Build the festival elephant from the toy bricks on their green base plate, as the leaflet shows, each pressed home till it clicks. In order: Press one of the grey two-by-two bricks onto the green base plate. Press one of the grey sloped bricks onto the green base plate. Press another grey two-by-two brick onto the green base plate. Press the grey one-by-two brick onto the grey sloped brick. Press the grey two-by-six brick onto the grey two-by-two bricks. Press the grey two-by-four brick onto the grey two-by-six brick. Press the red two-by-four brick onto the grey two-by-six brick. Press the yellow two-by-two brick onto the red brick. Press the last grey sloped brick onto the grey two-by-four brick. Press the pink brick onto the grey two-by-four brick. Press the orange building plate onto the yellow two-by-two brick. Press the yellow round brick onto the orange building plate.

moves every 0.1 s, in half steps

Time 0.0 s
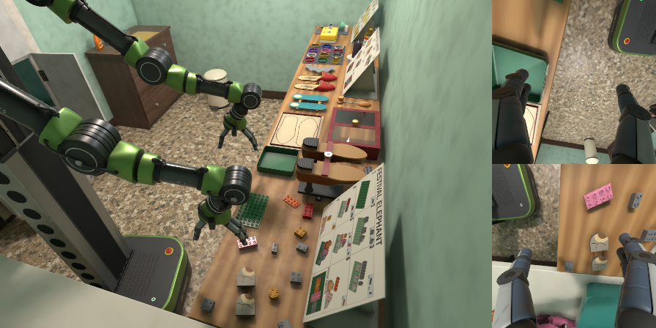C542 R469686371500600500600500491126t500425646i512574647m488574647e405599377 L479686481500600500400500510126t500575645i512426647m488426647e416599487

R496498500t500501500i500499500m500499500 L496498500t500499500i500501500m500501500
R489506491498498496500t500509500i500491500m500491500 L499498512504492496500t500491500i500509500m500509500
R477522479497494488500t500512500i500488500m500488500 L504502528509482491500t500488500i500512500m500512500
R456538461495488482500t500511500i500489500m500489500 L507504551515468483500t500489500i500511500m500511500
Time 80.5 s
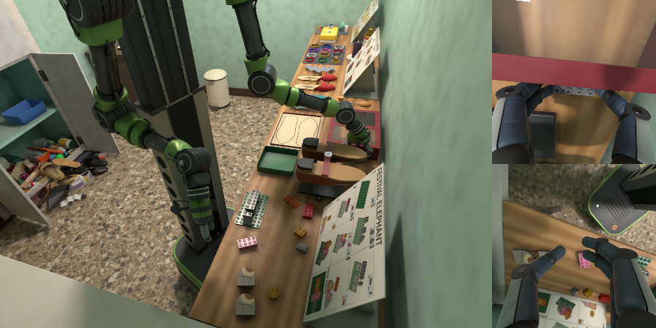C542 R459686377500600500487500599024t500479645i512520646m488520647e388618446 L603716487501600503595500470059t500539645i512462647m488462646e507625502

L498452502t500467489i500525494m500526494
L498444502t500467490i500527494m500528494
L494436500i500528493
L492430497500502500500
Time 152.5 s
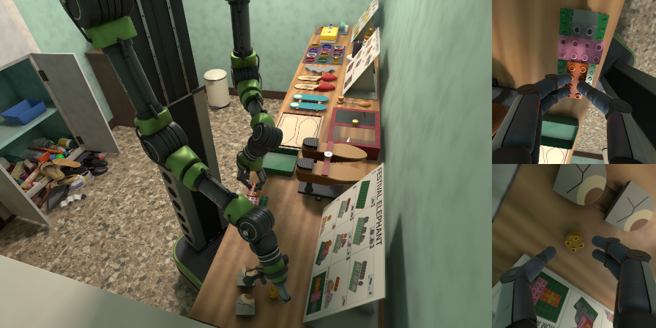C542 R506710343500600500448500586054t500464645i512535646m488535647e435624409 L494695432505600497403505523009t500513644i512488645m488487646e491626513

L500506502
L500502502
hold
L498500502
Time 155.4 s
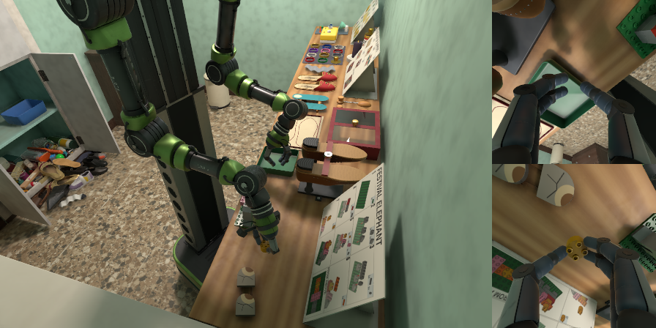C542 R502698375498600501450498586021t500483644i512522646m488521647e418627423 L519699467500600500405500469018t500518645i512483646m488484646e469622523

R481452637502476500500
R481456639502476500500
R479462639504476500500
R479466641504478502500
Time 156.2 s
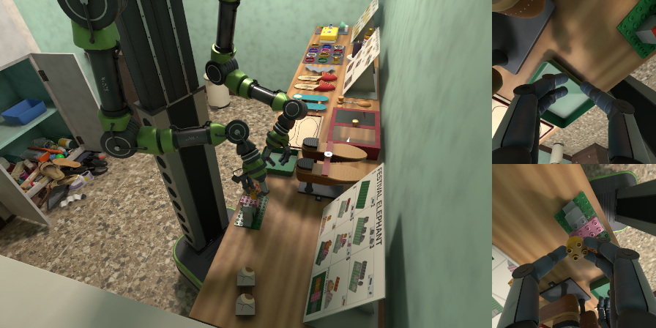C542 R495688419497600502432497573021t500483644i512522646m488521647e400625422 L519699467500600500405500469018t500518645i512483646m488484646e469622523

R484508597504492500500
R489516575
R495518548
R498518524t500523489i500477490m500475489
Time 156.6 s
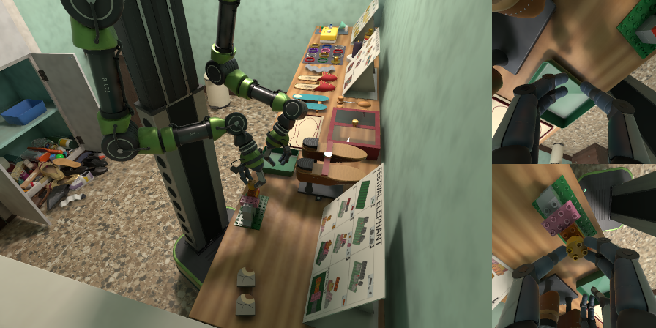C542 R494690431497600503430496571021t500483644i512522646m488521647e400625418 L519699467500600500405500469018t500518645i512483646m488484646e469622523

R499512510t500517493i500481493m500480492
R500510502i500482493
Rm500481493
Rt500518493
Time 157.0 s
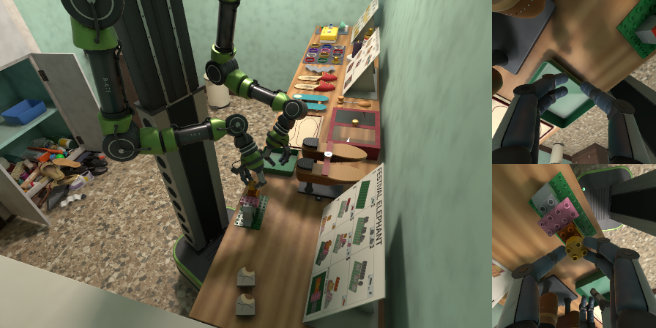C542 R494692431497600504430495571022t500482644i512522646m488520646e401625418 L519699467500600500405500469018t500518645i512483646m488484646e469622523

hold
hold
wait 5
R500502500500498502500
R500504500
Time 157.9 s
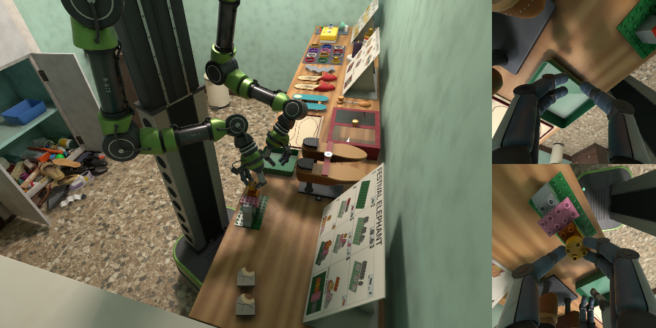C542 R494692431497600504430495571022t500482644i512521646m488520646e401625418 L519699467500600500405500469018t500518645i512483646m488484646e469622523

R500506502498498502500
R500508502
R498508502
R498510500
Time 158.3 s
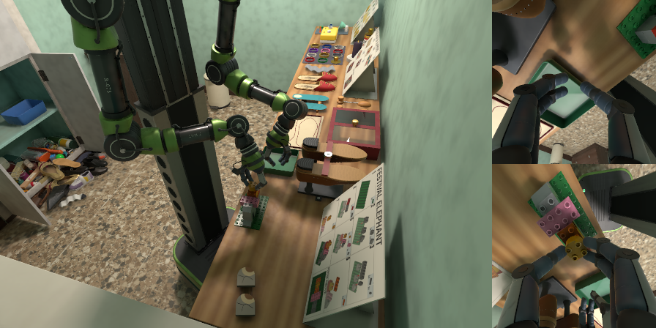C542 R494693431496600503429495570022t500482644i512521646m488520646e402625418 L519699467500600500405500469018t500518645i512483646m488484646e469622523

R498514500
R498520500
R498526500t500521492i500480493m500479492
R498528500t500524489i500478491m500477490
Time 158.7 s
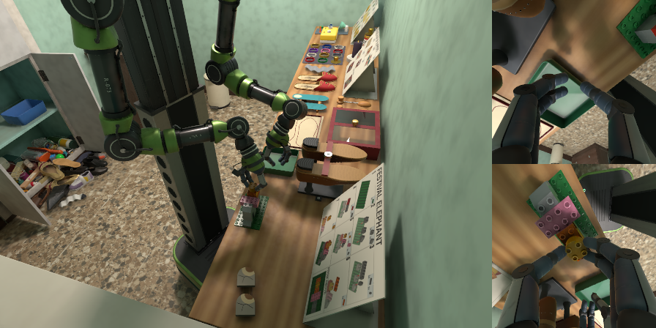C542 R494694431496600503429495570022t500482644i512521646m488520646e402625418 L519699467500600500405500469018t500518645i512483646m488484646e469621523

R498526500t500528485m500476490
R498524500
R498512500i500477492
R496502500t500527487
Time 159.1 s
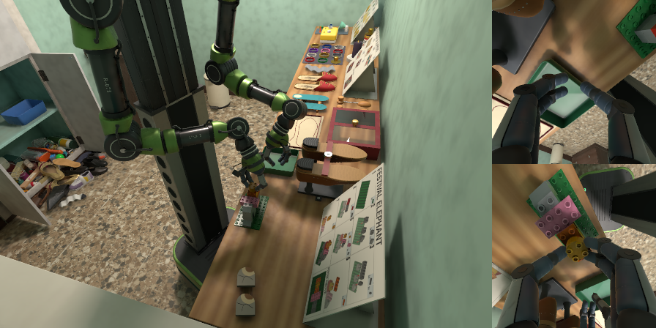C542 R494695431496600503429495570021t500483643i512522645m488520646e402625418 L518699467500600500405500469018t500518645i512483646m488484646e469622523

R496500500
R496500500500500500500
hold
hold
hold
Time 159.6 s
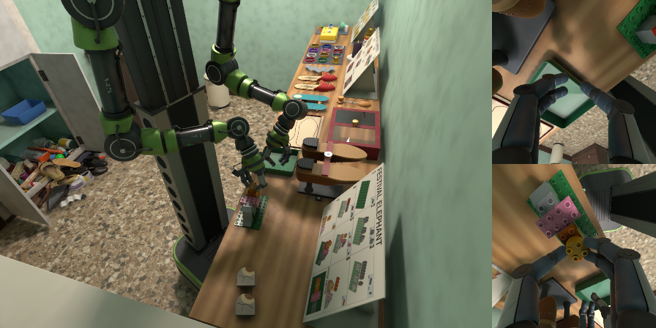C542 R494694431496600503429495570021t500483643i512522645m488520646e402625418 L519699467500600500405500469018t500518645i512483646m488484646e469622523

R498500500t500515494i500488497m500487496
R498498500t500501500i500499500m500499500
Rt500499500i500501500m500501500
R498494500t500498500i500503500m500502500
R498482500t500497500i500503500m500503500
R498468500
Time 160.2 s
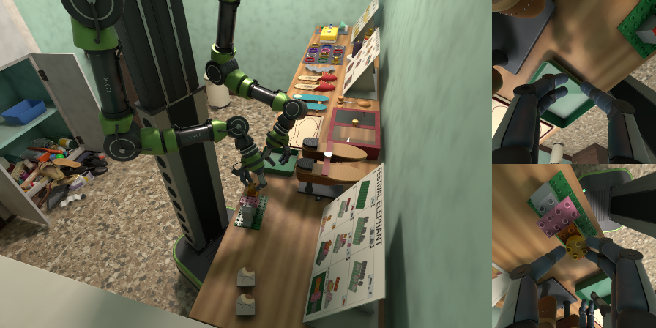C542 R494693431496600503429495570028t500479644i512525646m488523647e402625418 L519699467500600500405500469018t500518645i512483646m488484646e469622523

R492452499
R480444497t500497500i500499500m500502500
R454444491t500496501i500500501
R429450485500498500500t500496501
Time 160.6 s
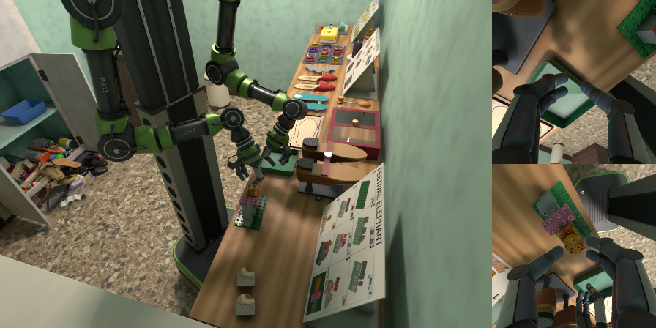C542 R490684430496600503429495570033t500475644i512526646m488526647e398624417 L519699467500600500405500469018t500518645i512483646m488484646e469622523

R415458483500494500500t500497501m500501500
R413464482500492500500t500498501
R425470485500498500500
R439476488500504500500t500499500
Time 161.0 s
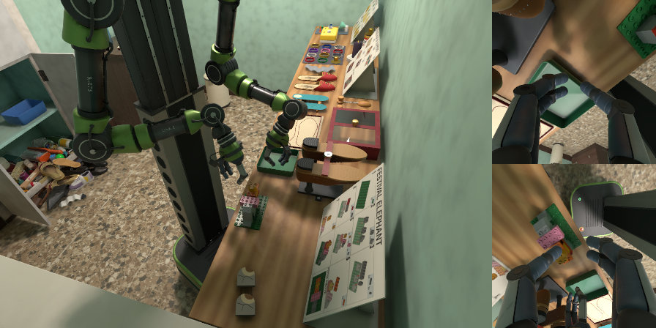C542 R476678427496600503427495568036t500473646i512526647m488526647e385620413 L519699467500600500405500469018t500518645i512483646m488484646e469622523

R462486492
R480494497500504502500
R494498500
hold
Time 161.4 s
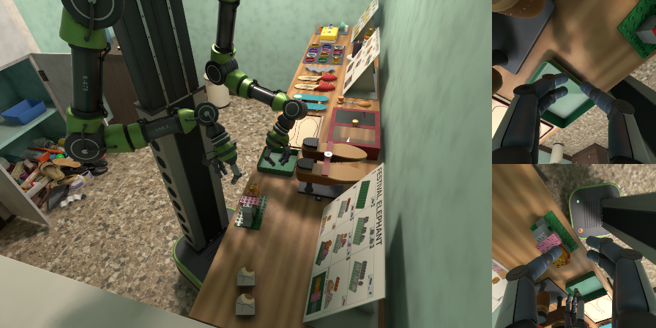C542 R473677427496600503429495570036t500473645i512526647m488526647e381618411 L519699467500600500405500469018t500518645i512483646m488484646e469622523

hold
hold
hold
hold
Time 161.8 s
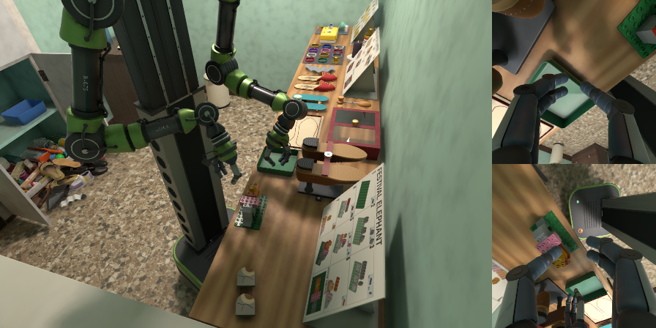C542 R473677427496600503429495570036t500473645i512526647m488526647e381618411 L519699467500600500405500469018t500518645i512483646m488484646e469622523

hold
hold
